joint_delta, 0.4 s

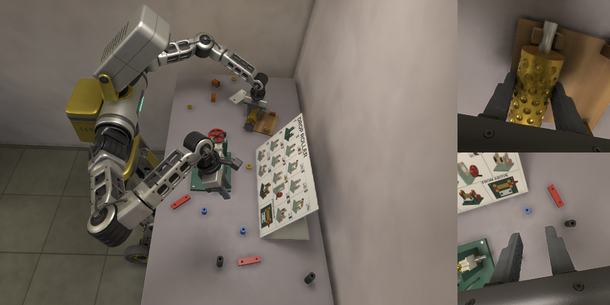R joints 134 69 -107 116 92 -93 -132, 427 -321 324, 41 -11 -90, -8 -99 9, 29. L joints 91 34 -114 61 -78 70 98, 561 276 39, 0 0 -100, 95 -30 0, 42. Torso joints 445. Base. Camera 393 -799 1166, 4 59 -80, 100 2 6

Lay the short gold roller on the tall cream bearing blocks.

R501502500502500500500500 L567523518553504563449490 B500500500
